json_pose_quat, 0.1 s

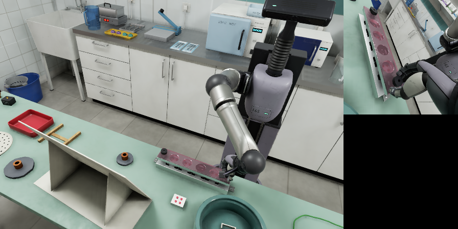R 471 -54 77, 1 0 -100, -86 -51 0, 33, tips 13 16 105, 20 62 105, 5 62 105, -9 34 55. Base. Camera 1072 -44 765, -74 -30 -61, -42 91 5
{"arm": {"position": [0.471, -0.054, 0.077], "rotation": [0.002, -0.868, 0.496, -0.002], "gripper": 0.033, "thumb": [0.013, 0.016, 0.105], "index": [0.020, 0.062, 0.105], "middle": [0.005, 0.062, 0.105], "ring": [-0.009, 0.034, 0.055]}, "base": [0.000, 0.000, 0.000]}

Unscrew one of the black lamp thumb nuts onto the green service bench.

{"arm": {"position": [0.470, -0.054, 0.077], "rotation": [0.001, -0.660, 0.752, -0.002], "index": [0.020, 0.061, 0.105], "ring": [-0.009, 0.034, 0.054]}}
